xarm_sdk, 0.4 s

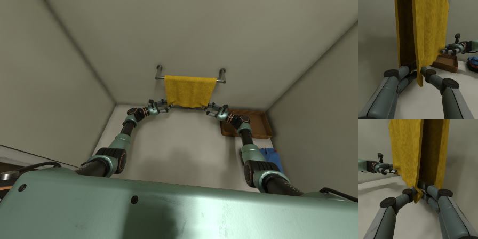R 629 -121 182, 49 87 -6, 87 -50 0, 0, tips 0 -8 146, 12 5 148, -12 6 147. L 631 112 181, 50 -86 -5, -86 -50 0, 1, tips 0 12 147, 12 -5 148, -12 -6 147. Base. Head 5 57. Camera 124 6 790, 54 5 -84, 9 -100 0
right.set_servo_cartesian([628.9, -121.0, 181.8, -177.3, -86.8, 57.6])
right.set_gripper_position(0)
right.move_thumb(0.0, -7.8, 146.1)
right.move_index(11.5, 4.5, 147.7)
right.move_middle(-11.5, 5.8, 147.1)
left.set_servo_cartesian([631.5, 112.1, 180.9, 178.3, -87.2, -58.1])
left.set_gripper_position(5)
left.move_thumb(0.0, 12.2, 146.7)
left.move_index(11.5, -5.1, 148.1)
left.move_middle(-11.5, -6.2, 147.3)
base.move(0.0, 0.0, 0.0)
head.move(5.0, 57.0)

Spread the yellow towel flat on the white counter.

right.set_servo_cartesian([628.9, -121.0, 181.8, -177.2, -86.8, 57.5])
right.move_thumb(0.0, 24.0, 124.9)
right.move_index(11.5, -21.2, 132.5)
right.move_middle(-11.5, -18.5, 132.9)
left.set_gripper_position(0)
left.move_thumb(0.0, -21.8, 125.7)
left.move_index(11.5, 20.9, 132.1)
left.move_middle(-11.5, 18.8, 132.3)
